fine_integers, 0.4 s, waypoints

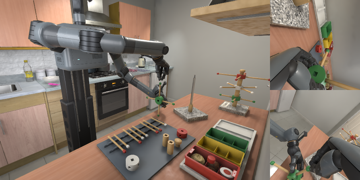R 427 313 285, -1 1 -100, 10 100 1, 0, tips 15 39 124, 24 50 125, 6 50 124, -13 41 63. L 429 326 128, 21 -94 26, -74 2 67, 46, tips 17 -14 123, 26 -76 125, 6 -76 124, -14 -43 56. Base. Camera 872 -457 474, -62 72 -30, 76 65 0
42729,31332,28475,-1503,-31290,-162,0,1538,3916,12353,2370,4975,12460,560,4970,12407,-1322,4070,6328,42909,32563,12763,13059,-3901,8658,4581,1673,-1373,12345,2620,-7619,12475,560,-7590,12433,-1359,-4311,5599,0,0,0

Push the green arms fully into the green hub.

42585,31299,28004,-1510,-31291,-158,0,1604,4254,12280,2369,5209,12454,560,4978,12394,-1326,4072,6359,42948,32586,12233,13063,-3901,8660,3113,2139,-5557,11050,2619,-5598,11961,460,-5478,11721,-1349,-4316,5592,-2,0,2
